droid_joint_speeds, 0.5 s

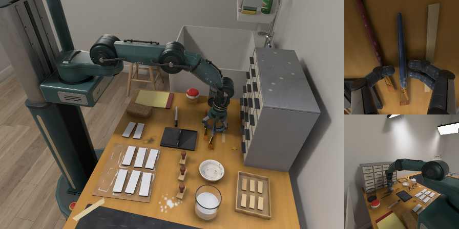R joints -3 -1 83 45 1 56 6, 619 43 4, -8 1 -100, 100 -5 -8, 21, tips 0 -18 108, 10 17 109, -10 17 109. Torso joints 684. Camera 580 -717 746, -14 74 -66, 98 19 0

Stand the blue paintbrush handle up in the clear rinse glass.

[0.00, 0.00, 0.06, -0.07, 0.00, 0.01, 0.00, 0.80, 0.000, 0.000, 0.000, 0.000, 0.000, 0.000, 0.000, 0.000, 0.000, 0.000]
